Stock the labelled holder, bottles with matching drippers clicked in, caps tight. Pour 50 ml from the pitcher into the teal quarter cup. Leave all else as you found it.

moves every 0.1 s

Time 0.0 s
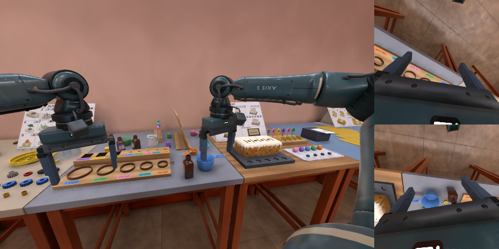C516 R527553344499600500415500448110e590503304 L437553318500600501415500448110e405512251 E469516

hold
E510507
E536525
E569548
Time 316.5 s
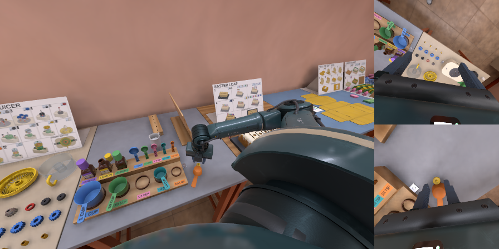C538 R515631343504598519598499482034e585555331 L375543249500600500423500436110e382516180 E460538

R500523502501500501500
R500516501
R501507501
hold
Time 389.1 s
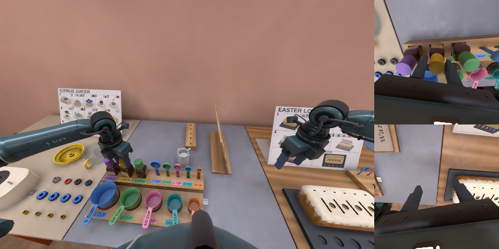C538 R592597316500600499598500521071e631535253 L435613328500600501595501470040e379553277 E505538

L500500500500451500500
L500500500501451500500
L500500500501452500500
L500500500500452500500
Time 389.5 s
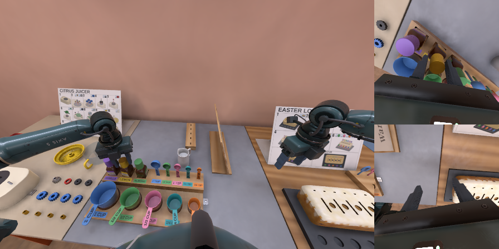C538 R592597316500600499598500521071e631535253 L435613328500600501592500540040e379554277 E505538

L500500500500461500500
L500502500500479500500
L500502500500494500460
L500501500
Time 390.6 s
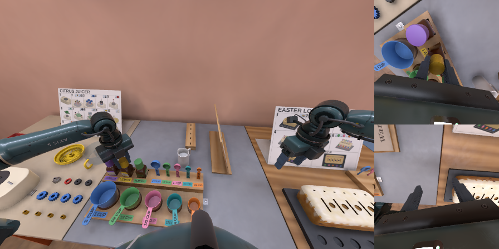C538 R592598316500600499598500521071e631535253 L435614328500600501572499570030e379555277 E505538

hold
L499503499500509501500
L499503499500527501500
L499503500499541500500
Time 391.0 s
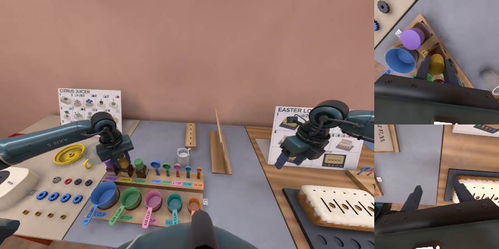C538 R592598316500600499598500521071e631535253 L435614328500600501587500550030e379555277 E505538

L499502500499546500500
L499502499499548501500
L499503499499548501500
L499503499499548500500
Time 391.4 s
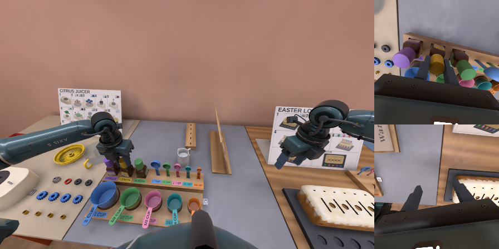C538 R592598316500600499598500521071e631535253 L435614328500600501599500483030e379555277 E505538

L499502499499548500500
L499502499499548501500
L499502499499548501500
L499503499499548501500
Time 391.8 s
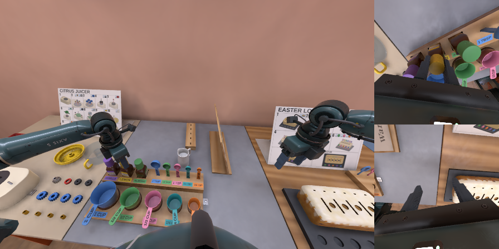C538 R592598316500600499598500521071e631535253 L435614328500600501565501424030e379555277 E505538

L499503499499547501500
L499503499499547501500
L499503499499548501500
L499503499499548501500
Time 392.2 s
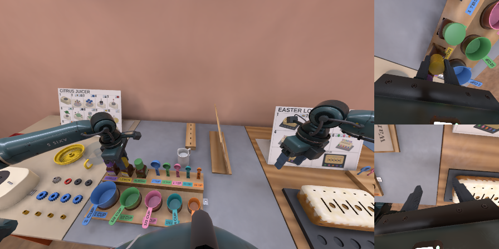C538 R592598316500600499598500521071e631535253 L435614328500600501501501400030e379554277 E505538

L499503499499548501500
L499502499499548501500
L499502499499548501500
L499503499499548501500
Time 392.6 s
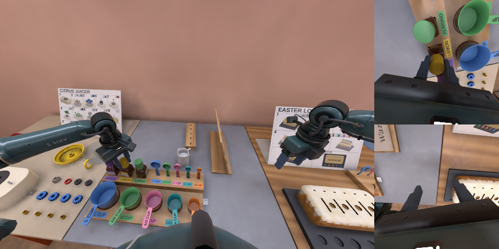C538 R592598316500600499598500521071e631535253 L435614328500600501437501422030e379554277 E505538

L499503499499548501500
L499503499499548501500
L499503499499548501500
L499502499500543501500
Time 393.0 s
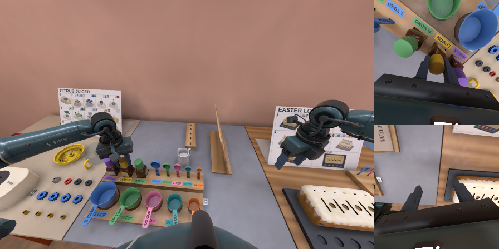C538 R592598316500600499598500521071e631535253 L435614328500600501402501478031e379554277 E505538

L500500500500487500500
hold
hold
hold
hold
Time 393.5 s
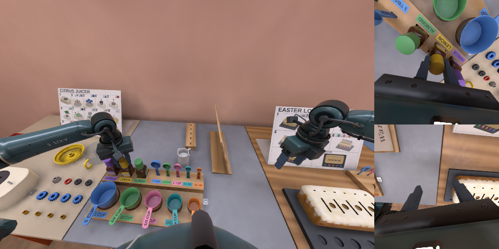C538 R592597316500600499598500521071e631535253 L435614328500600501408501460030e379554277 E505538

L500500500500500500510
hold
hold
hold
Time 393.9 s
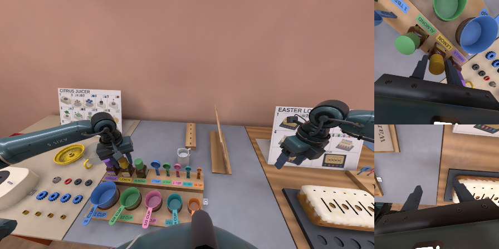C538 R592597316500600499598500521071e631535253 L435614328500600501408501460040e379554277 E505538

L500498500
L500494500
L500486500
L500475500
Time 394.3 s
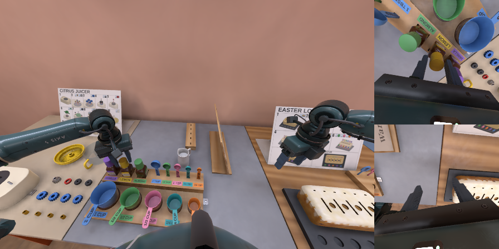C538 R592597316500600499598500521071e631535253 L435610328500600501408501460040e379553277 E505538

L505467501499494499538
L517464504497480498500
L530470506495466497500
L539482508495458496500e521500528
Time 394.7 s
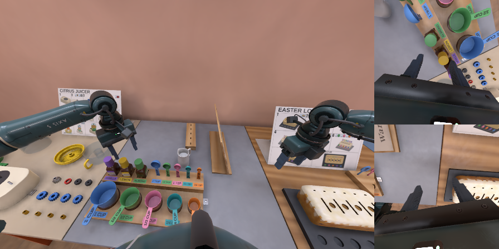C538 R592598316500600499598500521071e631535253 L444596330504600497428501431065e382551282 E505538

L542494509495456495500e522502526
L541500510496455494500
L539502510497454494500
L537504510499454493500
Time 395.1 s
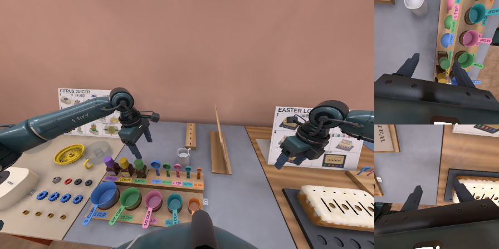C538 R592598316500600499598500521071e631535253 L461596334515599498486500401078e391553292 E505538

L535506510500454493500
L533507510501455493500
L532507510503455493500
L532508510504454494500
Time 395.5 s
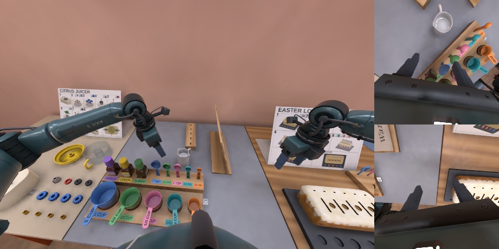C538 R592598316500600499598500521071e631535253 L475599338522597513550500414078e396557296 E505538

L531510511504454495500
L532514511505455495500
L532517511506457496500
L530521510506462497500
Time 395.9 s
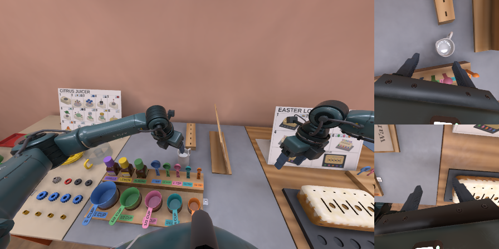C538 R592598316500600499598500521071e631535253 L489605343514594532592500461078e408564302 E505538

L526521509505469498500
L519517506503480499500
L511511503502490500500
L505505501
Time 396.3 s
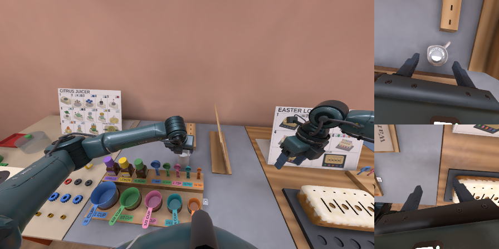C538 R592598316500600499598500521071e631535253 L496612345506592538599500486078e420569305 E505538

L501501500500499500500
hold
hold
L501507502500498500500
L503515504501496500500
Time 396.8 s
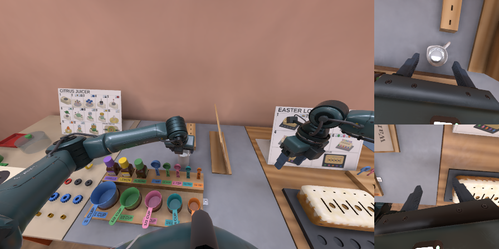C538 R592598316500600499598500521071e631535253 L496613346505592538599500487078e421570305 E505538

L503526505501496500500
L501533507500498500500e505510497
L500535506e504510497
L500530506
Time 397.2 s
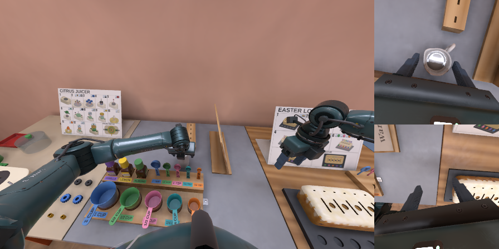C538 R592598316500600499598500521071e631535253 L497625348503592539600500491078e423574304 E505538

L500522504
L500514503
L500507501
hold
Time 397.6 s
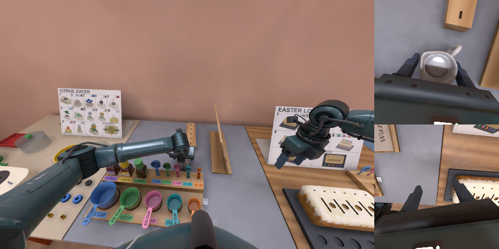C538 R592597316500600499598500521071e631535253 L497632350504592539600500491078e424577303 E505538

hold
hold
L500500500500499500460
L500500500500499500460
L500500500500500500460
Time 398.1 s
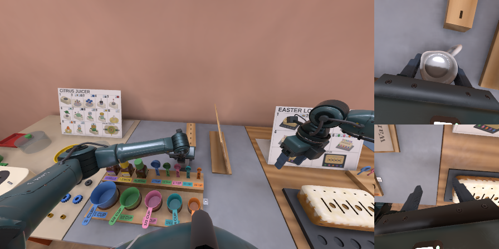C538 R592597316500600499598500521071e631535253 L497632350503592539600500492064e424577303 E505538

L500500500500500500460
L500500500500500500460
L500500500500500500490
L500498500500500500490
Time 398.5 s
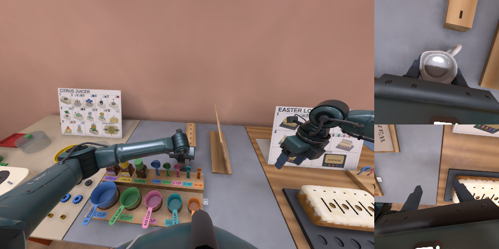C538 R592597316500600499598500521071e631535253 L497632349503592539600500492055e424577303 E505538

L500495500500500500490
L501490501
L501486500
L501478500
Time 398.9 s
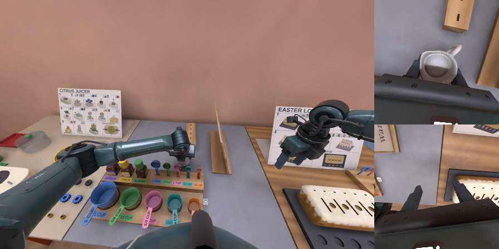C538 R592597316500600499598500521071e631535253 L497628349503592539600500492055e424576304 E505538

L500468499499499499500
L501459498498498497500
L502453495497497496500
L504452489496496495500
